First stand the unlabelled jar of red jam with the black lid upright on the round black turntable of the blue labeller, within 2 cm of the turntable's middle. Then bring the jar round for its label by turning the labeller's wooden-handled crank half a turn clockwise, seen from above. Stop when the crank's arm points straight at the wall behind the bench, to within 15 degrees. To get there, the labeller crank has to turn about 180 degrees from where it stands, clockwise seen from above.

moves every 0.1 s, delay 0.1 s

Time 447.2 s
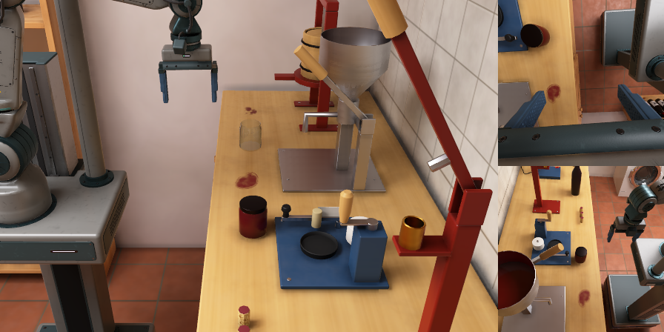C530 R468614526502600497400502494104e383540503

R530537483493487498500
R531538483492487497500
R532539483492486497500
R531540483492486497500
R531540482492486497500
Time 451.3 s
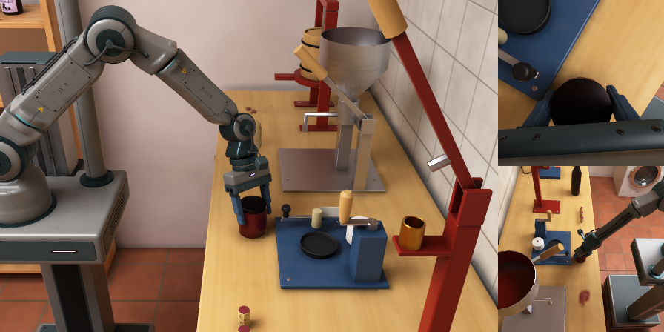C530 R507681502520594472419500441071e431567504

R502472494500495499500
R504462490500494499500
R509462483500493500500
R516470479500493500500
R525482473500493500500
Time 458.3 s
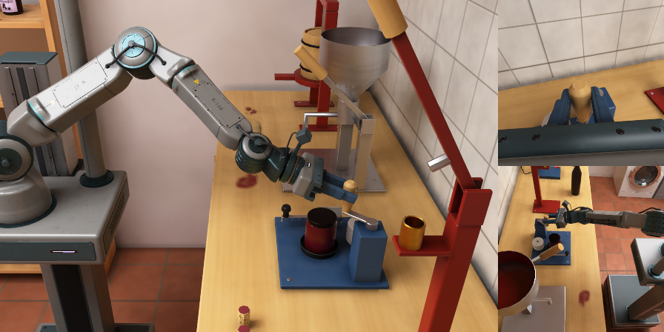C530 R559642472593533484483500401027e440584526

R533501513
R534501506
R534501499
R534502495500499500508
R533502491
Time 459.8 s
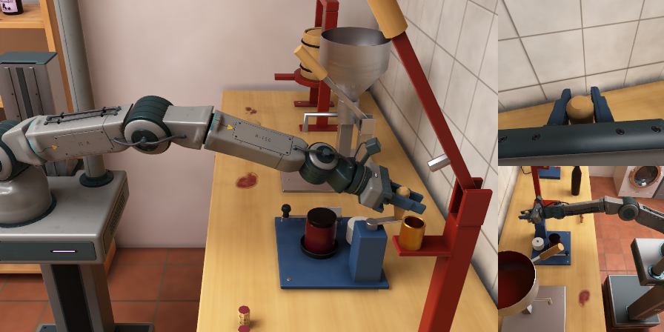C530 R593643463593533485484500401028e452608480

Re499503493
R499499497500500500540
R499499497500500500540
R499500499500500500525
hold
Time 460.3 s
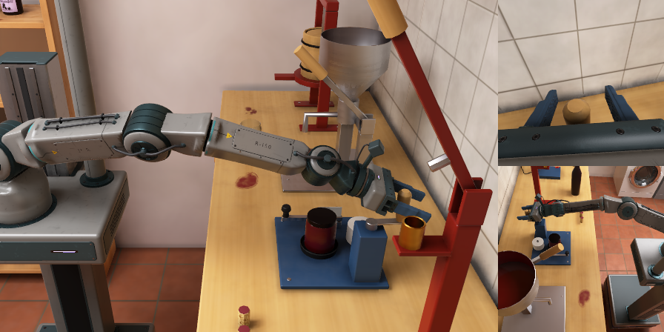C530 R593642460593533485484500401068e452610477

hold
hold
R499500501
hold
hold
hold
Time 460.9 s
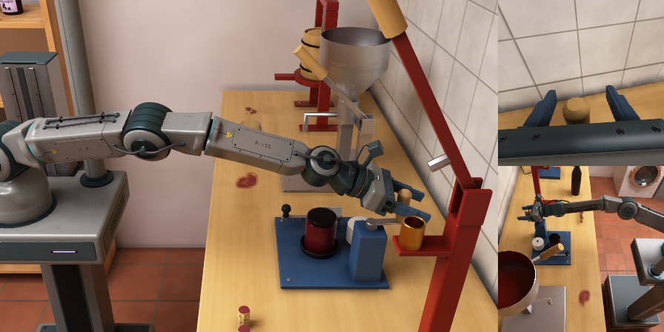C530 R593643460593532485485500401070e451610477

hold
R497499502
R494499502
R492500503
R489500502500500501500e499480532
R485496501e498478541
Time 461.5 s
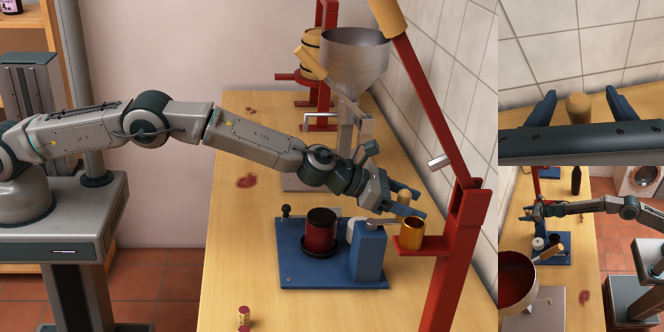C530 R591643462593533486485500401070e451605482

R481489499500501500500e495476539
R479488498e493477530
R478491499500501499540e491477524
R471488502e486471527
R461482505
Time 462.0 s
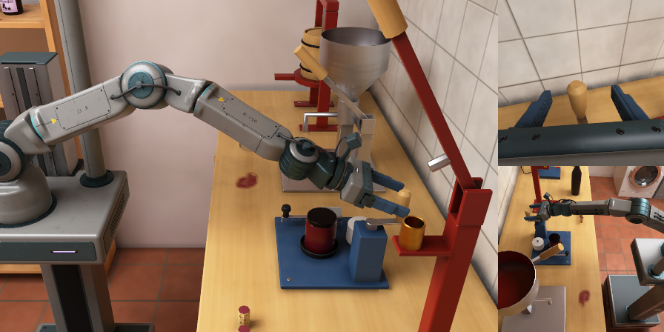C530 R581639463594532486485501401100e449593499

R456477506
R458479506
R470485504
R481491503
R491496502
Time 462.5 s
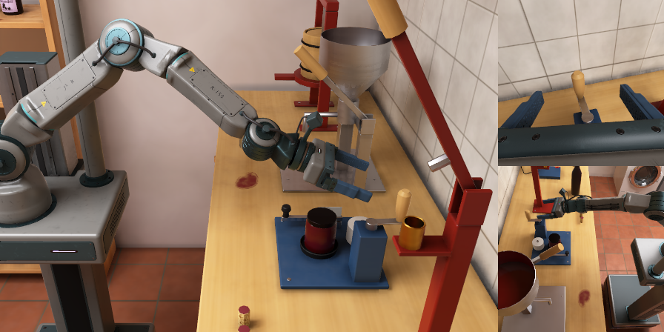C530 R562629465594532486485501401110e437575510

hold
hold
hold
hold
hold
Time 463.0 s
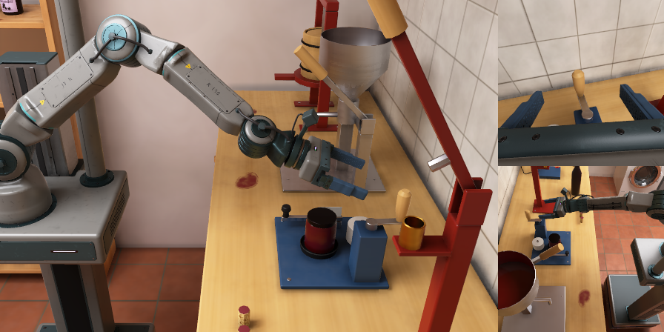C530 R561629465594532486485500401110e435573511

hold
hold
hold
hold
hold
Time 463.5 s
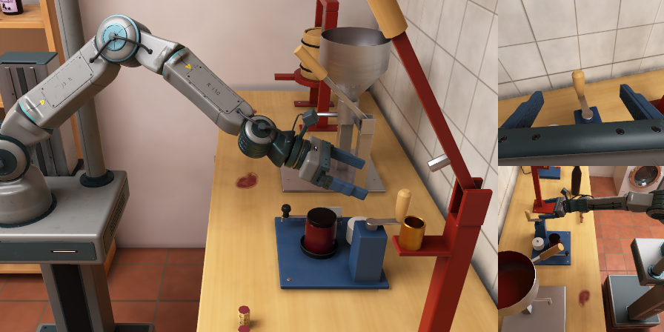C530 R561629466594532486485500401110e435573511

done
